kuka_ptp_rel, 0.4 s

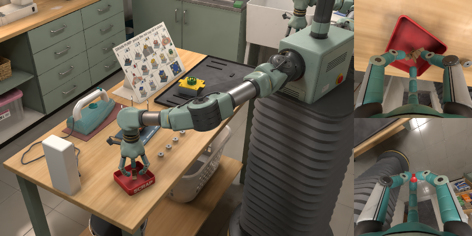R joints 102 82 -89 127 -124 123 -48, 334 -398 226, 0 0 -100, -63 -78 0, 9, tips 0 -11 147, 12 7 146, -11 6 147. L joints 114 92 -132 75 -111 85 -75, 300 693 58, 0 0 -100, 84 -54 0, 37, tips 0 27 146, 23 -13 146, -23 -13 146. Torso joints 432. Base. Camera -609 1332 1060, 60 -57 -57, -69 -72 0

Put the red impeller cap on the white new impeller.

R: GRIP(0.0)
L: PTP_REL {A1 0.79, A2 0.73, A3 2.01, A4 0.76, A5 -2.58, A6 3.27, A7 -0.87}
